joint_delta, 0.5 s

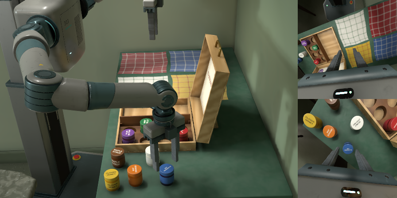R joints 98 61 -110 94 -87 77 -106, 604 -453 890, 0 0 -100, 67 74 0, 66. L joints 122 30 -100 122 117 -81 90, 448 89 1108, 0 -1 -100, -5 100 -1, 47. Torso joints 686. Base. Camera 829 -1424 1751, -23 82 -52, 97 23 -5

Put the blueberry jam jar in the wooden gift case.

R471494496494486472503500 B500500500
